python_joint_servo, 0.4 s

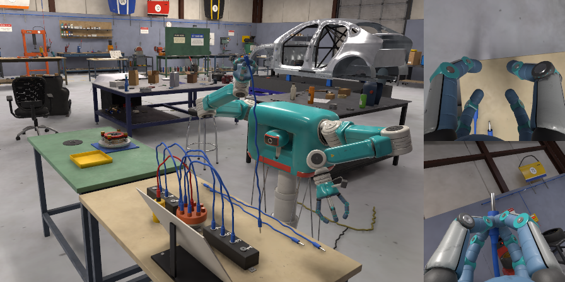R joints 97 20 -47 92 -18 -38 -99, 464 141 721, 49 64 59, 53 32 -79, 6, tips 0 -4 119, 5 0 119, 0 15 121, -16 0 121. L joints 59 97 -68 125 68 -94 -95, 354 523 201, 5 53 -85, 76 53 38, 47, tips 0 30 123, 30 0 123, 0 -31 123, -31 0 123. Torso joints 498. Base. Camera 1401 1173 803, -58 -76 -28, -80 60 2
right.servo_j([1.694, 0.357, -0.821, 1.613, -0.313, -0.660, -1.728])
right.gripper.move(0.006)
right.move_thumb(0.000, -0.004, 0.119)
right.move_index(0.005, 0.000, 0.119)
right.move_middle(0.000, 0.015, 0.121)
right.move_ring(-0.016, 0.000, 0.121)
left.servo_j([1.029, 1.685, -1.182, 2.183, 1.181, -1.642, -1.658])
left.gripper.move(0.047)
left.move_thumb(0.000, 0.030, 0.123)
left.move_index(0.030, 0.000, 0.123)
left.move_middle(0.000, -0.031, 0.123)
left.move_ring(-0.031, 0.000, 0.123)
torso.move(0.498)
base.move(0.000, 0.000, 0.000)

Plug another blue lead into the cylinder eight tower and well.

right.servo_j([1.709, 0.145, -0.747, 1.347, -0.521, -0.441, -1.598])
right.gripper.move(0.000)
right.move_thumb(0.000, 0.014, 0.104)
right.move_index(-0.024, 0.000, 0.092)
right.move_middle(-0.002, -0.018, 0.095)
right.move_ring(0.018, -0.002, 0.094)
left.servo_j([1.026, 1.692, -1.183, 2.182, 1.180, -1.635, -1.664])
